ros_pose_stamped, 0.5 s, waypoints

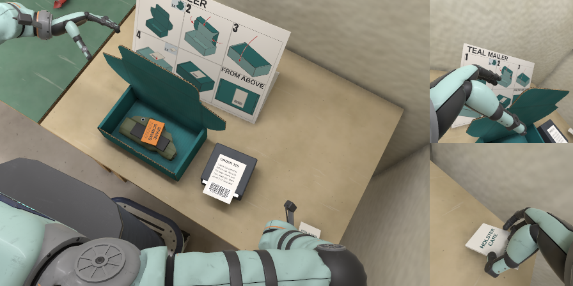R 284 -541 44, 26 6 -96, 2 -100 -6, 32, tips 13 9 94, 13 69 93, 5 36 58. L 463 100 278, -17 -93 -32, -99 15 8, 81, tips 13 10 103, 18 -89 104, 3 -89 105. Camera 105 -354 1050, 30 13 -95, 42 -91 1
right_pose: {position: {x: 0.2842, y: -0.5409, z: 0.0436}, orientation: {x: -0.991, y: -0.005, z: -0.131, w: 0.029}}
right_gripper: {position: 0.0315}
right_thumb: {thumb_x: 0.0129, thumb_y: 0.0085, thumb_z: 0.0942}
right_index: {index_x: 0.0133, index_y: 0.0688, index_z: 0.0932}
right_middle: {middle_x: 0.0053, middle_y: 0.0364, middle_z: 0.0584}
left_pose: {position: {x: 0.4629, y: 0.0997, z: 0.2784}, orientation: {x: 0.548, y: -0.601, z: 0.353, w: 0.463}}
left_gripper: {position: 0.0806}
left_thumb: {thumb_x: 0.0127, thumb_y: 0.0103, thumb_z: 0.1033}
left_index: {index_x: 0.0178, index_y: -0.0890, index_z: 0.1043}
left_middle: {middle_x: 0.0034, middle_y: -0.0895, middle_z: 0.1053}

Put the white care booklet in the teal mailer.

right_pose: {position: {x: 0.3127, y: -0.4301, z: 0.0916}, orientation: {x: -0.992, y: 0.005, z: -0.126, w: 0.032}}
right_gripper: {position: 0.0165}
right_thumb: {thumb_x: 0.0139, thumb_y: 0.0162, thumb_z: 0.0937}
right_index: {index_x: 0.0135, index_y: 0.0625, index_z: 0.0920}
right_middle: {middle_x: 0.0053, middle_y: 0.0369, middle_z: 0.0554}
left_pose: {position: {x: 0.4625, y: 0.1008, z: 0.2783}, orientation: {x: 0.548, y: -0.601, z: 0.353, w: 0.463}}
